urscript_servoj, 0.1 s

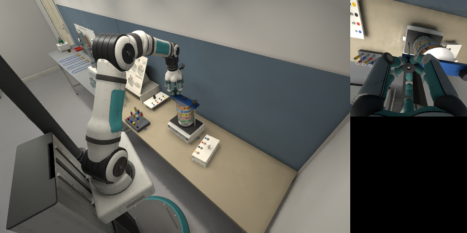R joints -35 29 88 0 63 157, 537 341 1104, 0 0 -100, -52 -86 0, 25, tips 0 -19 145, 18 -7 146, 14 16 146, -11 18 146, -20 -6 146. Torso joints 751. Base. Camera 139 -397 1696, 33 64 -69, 85 -53 -9
servoj([-0.6173, 0.5127, 1.5316, 0.0015, 1.1000, 2.7322])
rq_move(214)
set_thumb([0.000, -0.019, 0.145])
set_index([0.018, -0.007, 0.146])
set_middle([0.014, 0.016, 0.146])
set_ring([-0.011, 0.018, 0.146])
set_little([-0.020, -0.006, 0.146])
set_torso([0.751])
set_base([0.000, 0.000, 0.0000])

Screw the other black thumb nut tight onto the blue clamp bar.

servoj([-0.6139, 0.5108, 1.5323, 0.0032, 1.1022, 2.9242])
rq_move(238)
set_thumb([0.002, -0.002, 0.135])
set_index([-0.002, 0.011, 0.130])
set_middle([-0.007, -0.002, 0.130])
set_ring([-0.002, -0.010, 0.128])
set_little([0.008, -0.002, 0.129])
